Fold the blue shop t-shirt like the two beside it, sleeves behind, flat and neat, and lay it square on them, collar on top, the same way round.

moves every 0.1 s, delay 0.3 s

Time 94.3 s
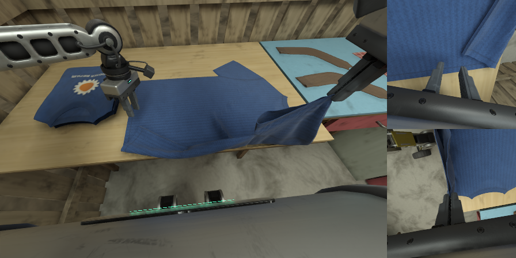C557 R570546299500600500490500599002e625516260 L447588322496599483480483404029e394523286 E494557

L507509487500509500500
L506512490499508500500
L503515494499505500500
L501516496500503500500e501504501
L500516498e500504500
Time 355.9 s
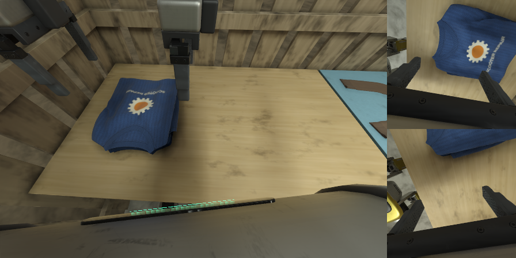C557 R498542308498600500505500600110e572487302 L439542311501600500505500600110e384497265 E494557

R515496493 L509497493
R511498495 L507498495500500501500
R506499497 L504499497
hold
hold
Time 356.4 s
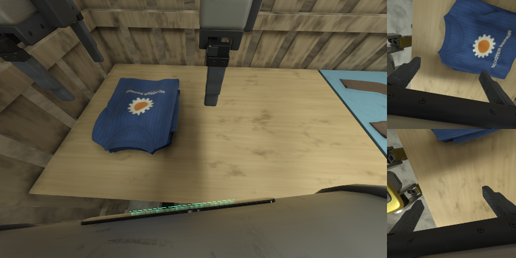C557 R508540303499600500505500600110e580486298 L445540306500600500505500600110e386495267 E494557

hold
hold
hold
hold
hold
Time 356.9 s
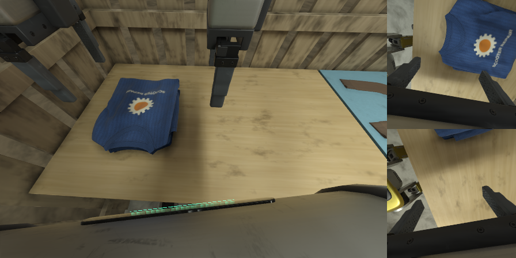C557 R509540303499600500505500600110e581486298 L446540306500600500505500600110e386494267 E494557

hold
hold
hold
hold
hold
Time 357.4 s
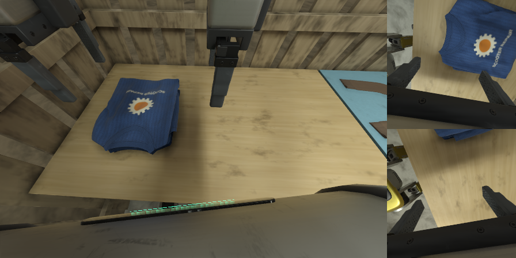C557 R509540303499600500505500600110e581486298 L446540306500600500505500600110e386494267 E494557

hold
hold
hold
hold
hold
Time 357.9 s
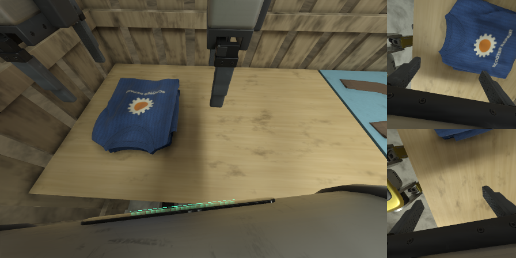C557 R509540303499600500505500600110e581486298 L446540306500600500505500600110e386494267 E494557

done
